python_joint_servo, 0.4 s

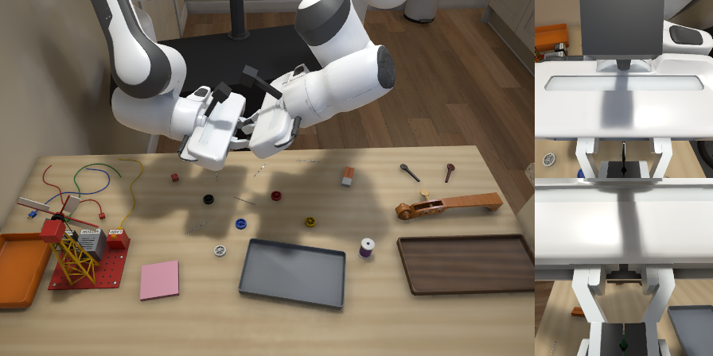R joints -12 26 23 115 107 55 34, 698 -121 206, 42 90 -14, 91 -42 -1, 25. L joints 3 62 47 56 16 68 -93, 698 -122 235, -35 -75 -57, -91 42 0, 1. Camera 1274 -221 738, -64 15 -75, 23 97 -1
right.servo_j([-0.203, 0.460, 0.407, 2.009, 1.876, 0.956, 0.601])
right.gripper.move(0.025)
left.servo_j([0.050, 1.091, 0.825, 0.979, 0.275, 1.192, -1.615])
left.gripper.move(0.001)

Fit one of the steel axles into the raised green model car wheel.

right.servo_j([-0.207, 0.451, 0.407, 2.014, 1.875, 0.962, 0.603])
right.gripper.move(0.000)
left.servo_j([0.059, 1.092, 0.820, 0.963, 0.269, 1.200, -1.603])
left.gripper.move(0.000)
